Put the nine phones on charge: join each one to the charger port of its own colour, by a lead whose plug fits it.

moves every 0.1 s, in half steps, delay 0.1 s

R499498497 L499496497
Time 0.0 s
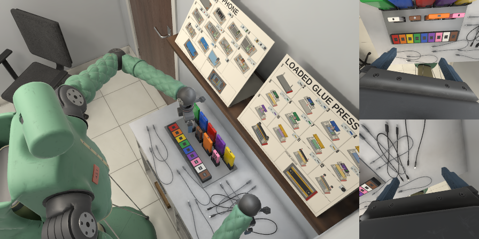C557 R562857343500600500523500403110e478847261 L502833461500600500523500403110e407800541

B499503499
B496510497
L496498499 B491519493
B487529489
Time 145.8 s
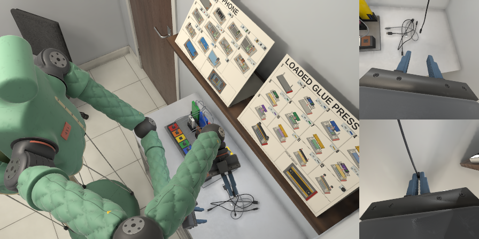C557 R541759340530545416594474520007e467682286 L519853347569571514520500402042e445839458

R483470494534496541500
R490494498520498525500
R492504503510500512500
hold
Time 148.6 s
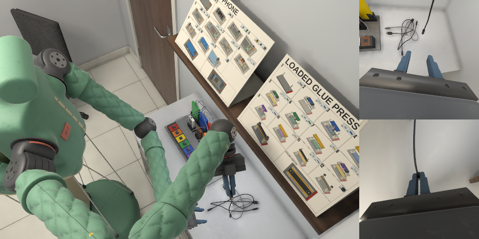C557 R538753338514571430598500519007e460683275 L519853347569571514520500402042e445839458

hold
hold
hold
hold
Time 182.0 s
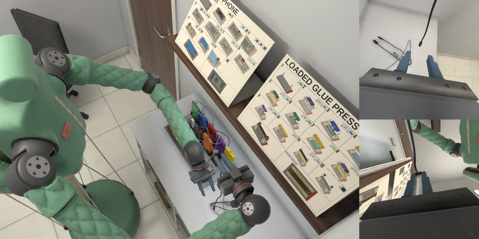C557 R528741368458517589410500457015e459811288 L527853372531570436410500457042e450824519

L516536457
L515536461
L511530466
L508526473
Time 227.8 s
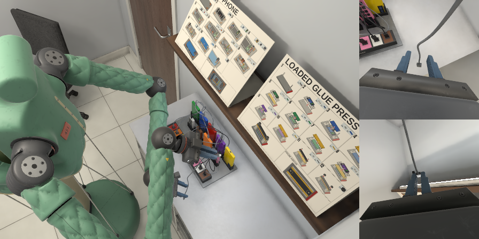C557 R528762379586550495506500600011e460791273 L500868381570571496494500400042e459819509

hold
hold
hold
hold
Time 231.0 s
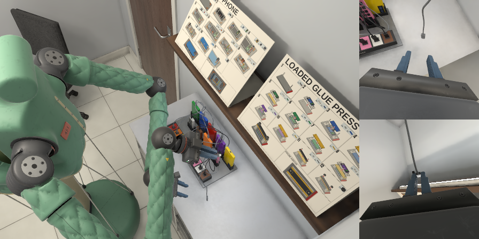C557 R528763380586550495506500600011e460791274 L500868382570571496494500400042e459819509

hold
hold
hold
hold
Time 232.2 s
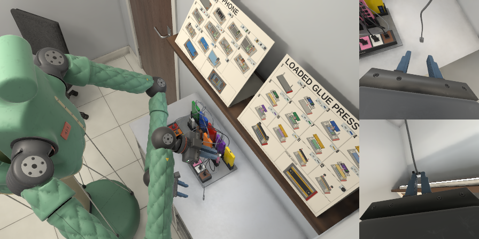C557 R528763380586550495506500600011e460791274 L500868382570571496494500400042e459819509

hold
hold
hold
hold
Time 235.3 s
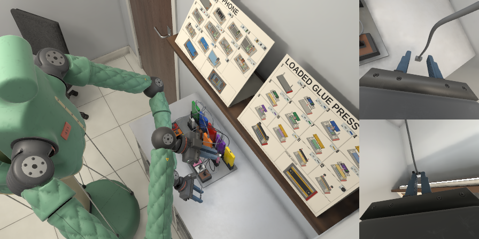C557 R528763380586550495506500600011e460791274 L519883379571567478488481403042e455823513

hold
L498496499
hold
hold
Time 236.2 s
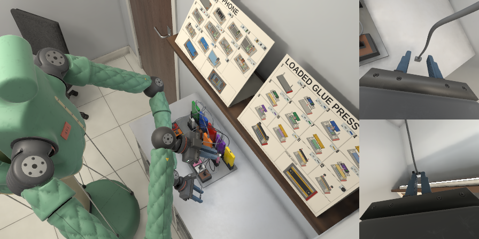C557 R528763380586550495506500600011e460791274 L519883379570567477487481403036e455822513

hold
hold
R498498506501500498500 L497494503
R501506509508498497500 L493482506498498499500
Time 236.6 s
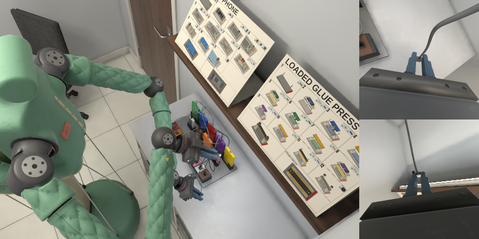C557 R528763379586550495506500600011e460791273 L519883379570567477487481403015e455822513

R505516515517492494500 L489466511e508486507
R513532522535484488500 L480436520500496500500e512476519
R518546531551476483500 L472406530502496501500e515466529
R521554536565470486500 L466388538501494503500e514462537
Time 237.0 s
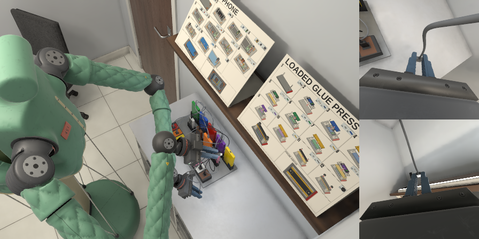C557 R530766382588547505501487599011e455797271 L517877381571567478489480403015e456820515

R523556536573466494500 L466376545501492503500e515458540
R524554539577462506500 L467374552501488503500e513458539
R523550536573462517500 L468378556500488504500e514454537
R523550536570464531500 L471378566502486505500e512452541
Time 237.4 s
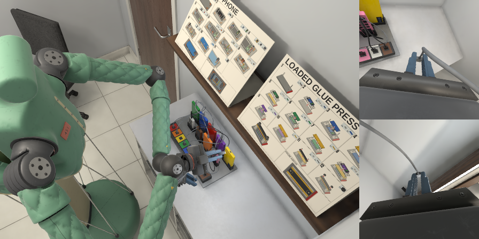C557 R535778389584531544479443579011e436811263 L510853389571568482494481402015e458812524

R520550538565466544500 L470382572503486503500e510452542
R518544537553470552500 L473394575503486503500e505456543
R515540534544474558500 L475402578505486504500e503456542
R513540533535480565500e541480516 L475410587507484505500e497456546
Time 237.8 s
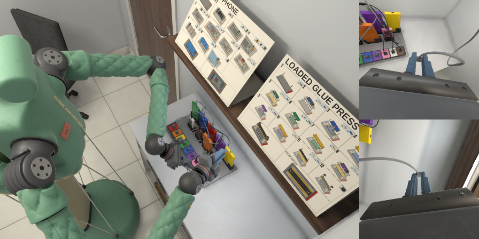C557 R540789396562525575487410541011e432811261 L505829403570571490504482402015e459802534

R512540535528486573500 L476412598507482505500e492454555
R512542541521490581500 L476422615509478505500e483454568
R511544543514496582500 L477440628511476504500e471460577
R511542543507506584500 L480468636512476502500e456468582
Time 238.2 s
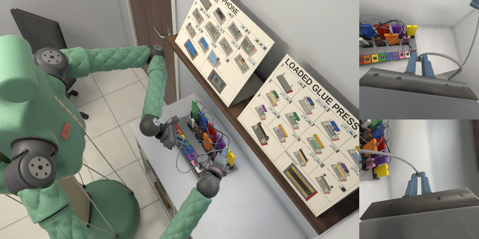C557 R543798403538533586532408521011e439809265 L500812422568573501516487402015e457793545

R511546543500512585500 L481498640512476502500e439480588
R511546543495522580500 L484536631512476502500e431494581
R513546544492530576500 L487566617511478500500e428504571
R513548545489538573500 L492590595509480499500e431520557
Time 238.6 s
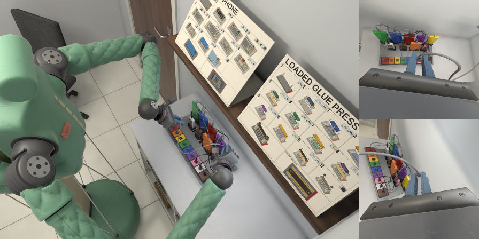C557 R546808412520549585580441515011e450808275 L496812450565574518532495406015e445788563

R516552547487546568500 L493608581507484498500e434528543
R519556546486556559500 L495618562505486498500e444534528
R519560546486564553500 L496626550503490497500e451538518
R519562546487572540500 L495628535503492497500e462542505
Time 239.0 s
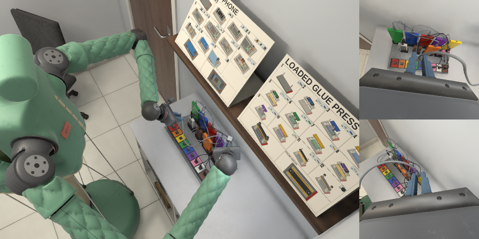C557 R550819421518565574598486488011e460806285 L495833467563572530544499410015e432793573

R520570544489578528500 L496632526501492496500e469546497
R522574538493578512500 L496628516501494498500e477546487
R521580534497578503500e490576584 L496630511501496498500e481550482
R517588523500570494500e475586583 L498624506501496498500e487546478
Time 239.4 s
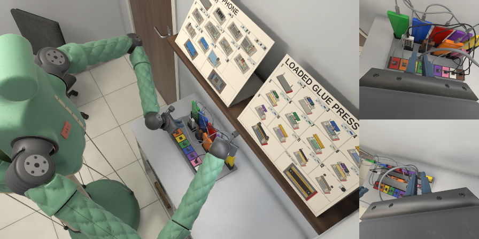C557 R555834431537575555580503441011e464812297 L495860473562570535549500413015e424802573

R512598513501560487500e462588571 L497618501e490546475
R507584503500536489500 L499584497e496534477
R501566498500516494500 L497558497e498524484
R500536496501504498500 L499524497e502510490
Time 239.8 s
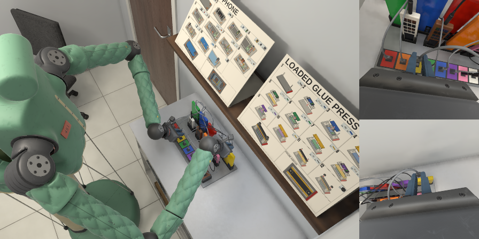C557 R558853435559573535550500414011e457828310 L495884474562570536550500414015e421811568

R497520497 L497510497e503506493
R496508499 Le504502495
hold
hold
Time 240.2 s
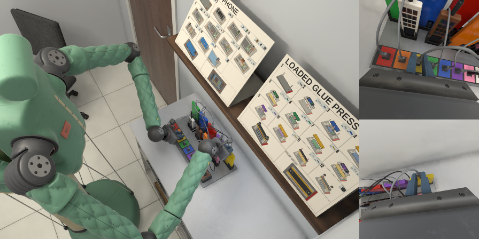C557 R558858434560572534549500413011e455830311 L495888474562570536550500414015e421813568

hold
hold
hold
R498496495
R498496493 L500496496
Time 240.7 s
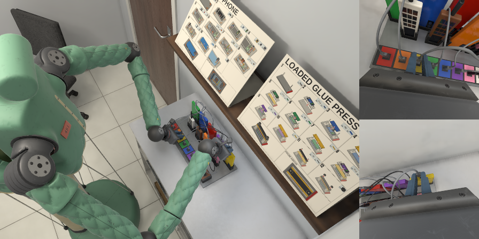C557 R558858435560572534549500413011e455830311 L495888474562570536550500414015e421813568

R498496493
hold
hold
L497498497
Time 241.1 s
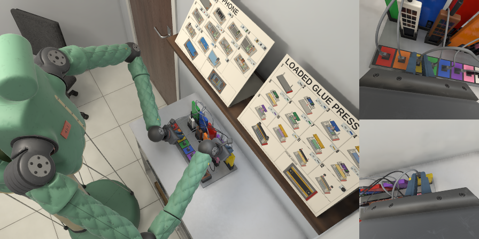C557 R558858434560572534549500413011e455830310 L495888474562570536550500414015e421813568

hold
R496500499 L495498496
R494502498 L495500496503502499500
R495504496 L495502496
R497504497 L495504496500502500500
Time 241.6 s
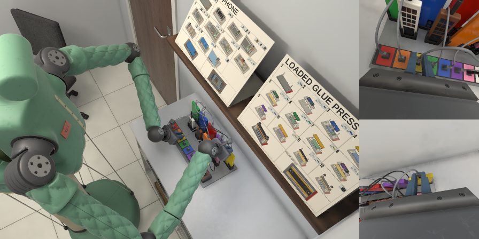C557 R558859434560572534549500413011e455830310 L495888474562569536550500413015e421813567

R499504497 L497504497
R498504499 L499504497
R499506497 L499506497
R499506497 L499506497
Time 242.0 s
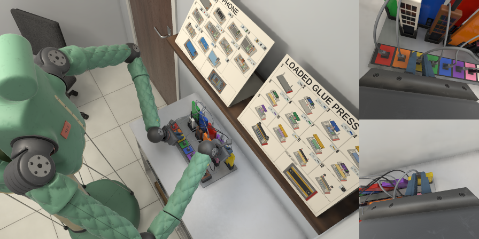C557 R558860434560572534549500413011e454831310 L494890473563569535549500413015e420814567

R499506497
L499502497
hold
hold
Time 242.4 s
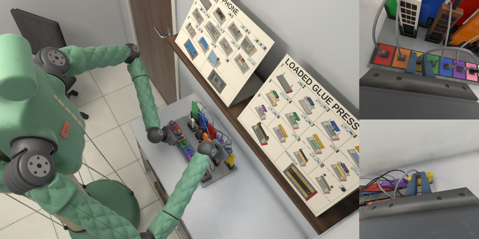C557 R558861434561572534549500413011e454831310 L494890473563569536549500413015e420814567

R498510499499500504500 L499512497
R500516500498500506500 L500520500499500502500
R502522501497500507500 L502524501499500504500
R502522501497500507500 L504524501e507502494
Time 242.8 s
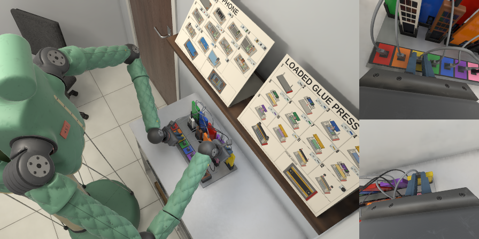C557 R558862434560573534549500413011e454831311 L494892473563569536549500413015e420815566

R500524500 L504522501
hold
hold
R500522500
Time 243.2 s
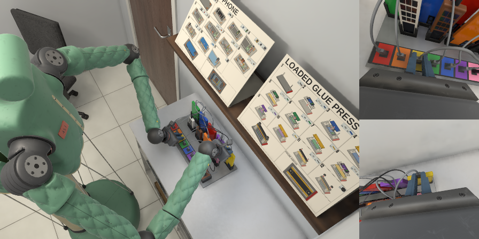C557 R558862434560573534549500413011e455831312 L494892473563569536550500413015e421814566

R498512499497500503500 L502512501
R496502499500500500500 L498502499499500502500
R494500498500500500500 L498500499
R494498498500500500500
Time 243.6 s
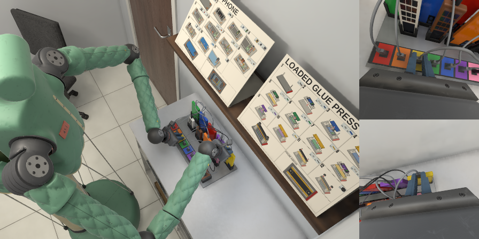C557 R558862434560573534549500413011e454831311 L494892473562569536550500413015e421815566

hold
hold
R496500499500500500512 L499500497500502500510
L499500497500502500508
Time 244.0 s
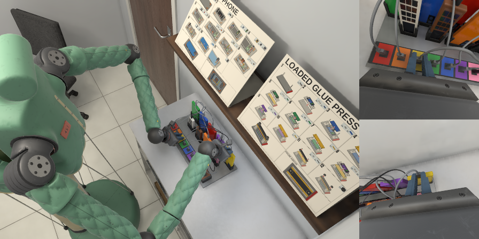C557 R558862434560573534549500413011e454832311 L494892473562570536550500413015e420815566

hold
hold
R495492496 L495492496
R489484494 L489484494500498500500
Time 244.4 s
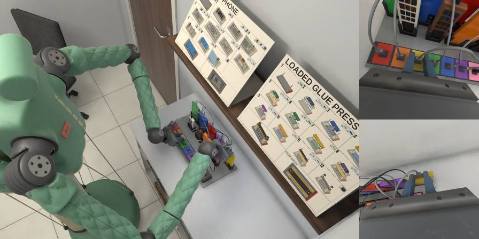C557 R558862434560573533549500413023e454832311 L495893473562570535549500413023e420814566

R481472488 L479474488
R470460482 L468462482e508498497
R458446475 L456448475e510496497
R449434472 L448436467e508498495
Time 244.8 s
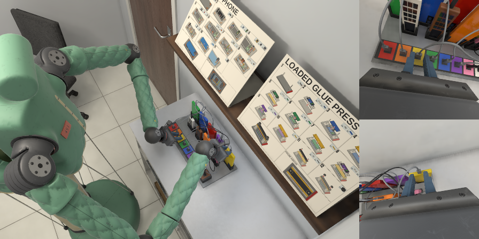C557 R554856431560573533549500413023e453831308 L490887471562570536550500413023e420814567

R437422463497492501500 L431426461501500498500e504502495
R426414453490478503500 L418418458498502495500e502504494
R418416445483466511500 L408420456493508495500e495502502
R416428446476464519500 L411430458487514495500e484498515
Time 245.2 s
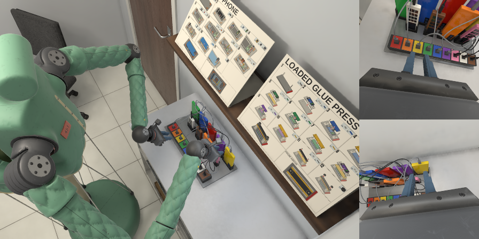C557 R540840423556575536557497418023e452825296 L475871463564569534548498413023e420814567

R424444452475468520500 L425452467484514496500e479496516
R441466465481476516500 L448484480488508498500e484502509
R463484479489486511500 L469504490
R482492491495492507500
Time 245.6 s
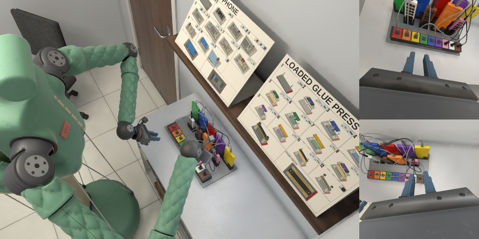C557 R526831414540585534572493431023e455812284 L462864457568570522541489410023e417814569

L496500499
hold
hold
hold
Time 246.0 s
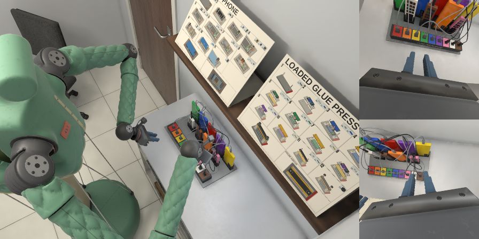C557 R526830414537587533574494433023e455811283 L461865457567570522541489410023e416815569

R496498500
L497500501
R497498503 L497500501
R497498501
hold
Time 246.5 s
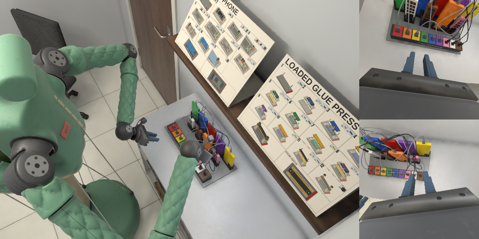C557 R525830414537587533574494433023e455811283 L461865457567570522542489410023e416815569

hold
hold
hold
hold
